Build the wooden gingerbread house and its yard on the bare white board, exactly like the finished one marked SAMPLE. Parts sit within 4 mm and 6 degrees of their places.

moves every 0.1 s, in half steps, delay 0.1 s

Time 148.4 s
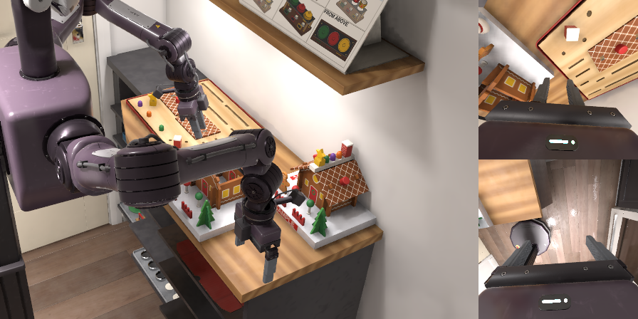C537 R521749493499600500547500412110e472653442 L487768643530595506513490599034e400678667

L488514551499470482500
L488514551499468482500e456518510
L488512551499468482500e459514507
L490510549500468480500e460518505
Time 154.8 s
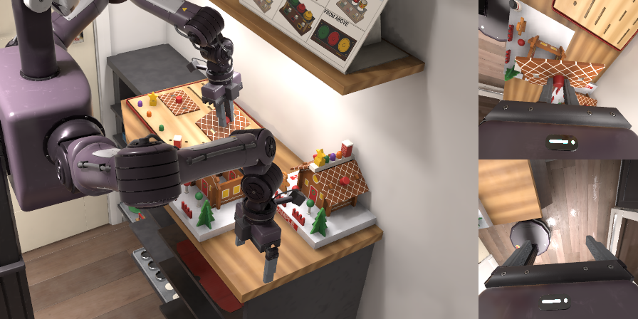C537 R521749492499600500547500412110e472653442 L506738607513599498567493574020e432655639

L513528436503532514500
L514542435504528513500
L517550432503522508500
L514556441501514504500
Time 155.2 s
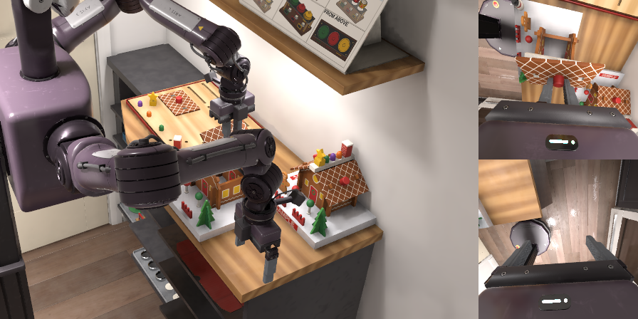C537 R521749493499600500547500412110e472653442 L510746592502600500582499557020e444659624

L512558452
L506546469
L503530483
L500514492
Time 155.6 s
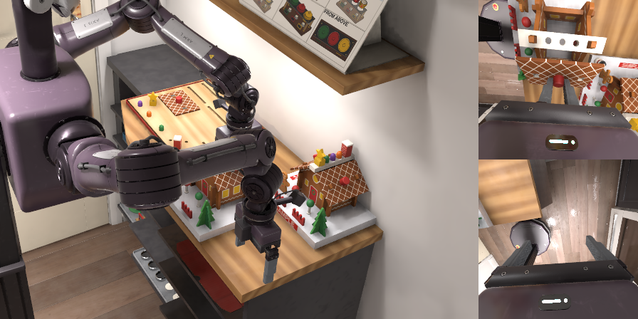C537 R521749492499600500547500412110e472653442 L513757583500600500585500553020e449665618

hold
hold
hold
L497498503
hold
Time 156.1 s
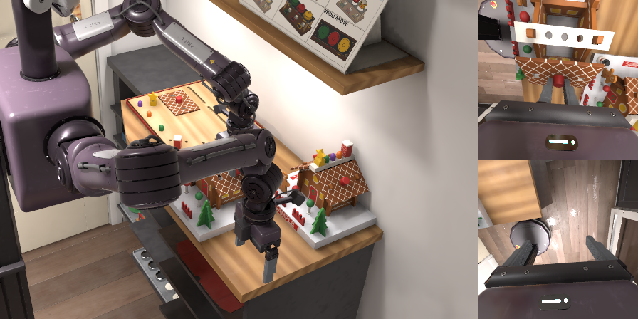C537 R521749492499600500547500412110e472653442 L513759582501600500585499553020e450666618

L496498504
L494498506
hold
hold
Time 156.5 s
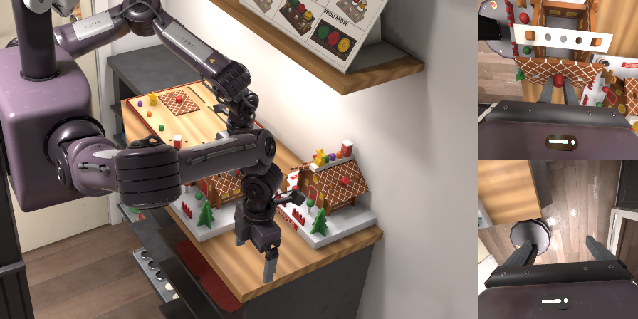C537 R521749493499600500547500412110e472653442 L513759583501600500584499554020e449666618

hold
L494506503
L493514507499500501500
L491514508
L491508508
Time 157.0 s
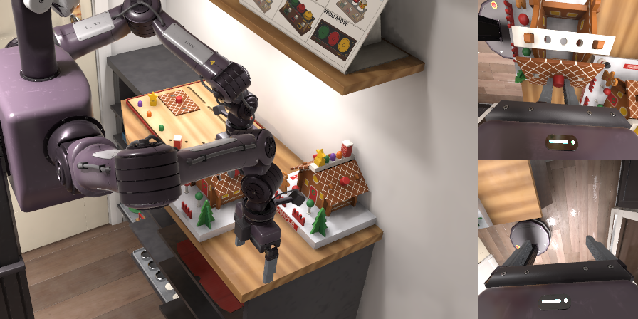C537 R521749492499600500547500412110e472653442 L512761584500600499584500554020e449667619

L491508508
L491510508
L491510508
L493508507
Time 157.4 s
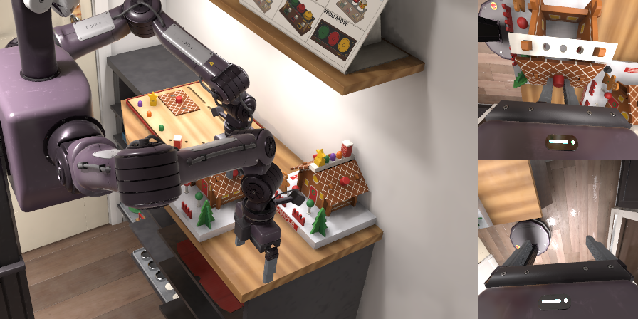C537 R521749492499600500547500412110e472653442 L511763586500600499584500554020e449668621

hold
hold
L496500501500500500510
hold
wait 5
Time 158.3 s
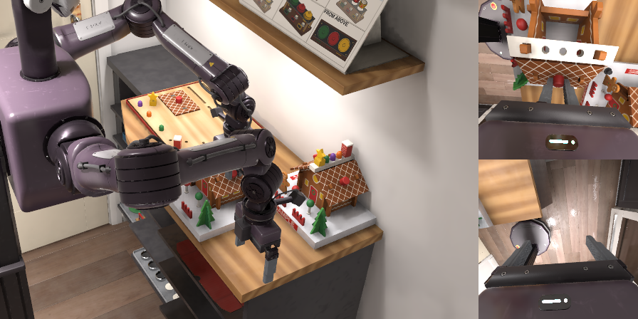C537 R521749492499600500547500412110e472653442 L511764586500600499584501554024e449668622

hold
L499496499
L503482492
L506464489
